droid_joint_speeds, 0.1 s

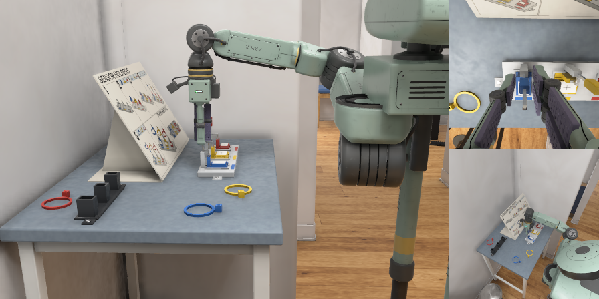R joints 96 109 -74 101 -69 101 9, 579 -313 97, 2 -1 -100, 1 -100 1, 25. Torso joints 575. Base. Camera 420 823 369, 9 -96 -26, -100 -8 -2

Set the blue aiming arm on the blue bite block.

[0.00, 0.00, 0.00, 0.00, 0.00, 0.00, 0.00, 0.75, 0.000, 0.000, 0.000, 0.00]
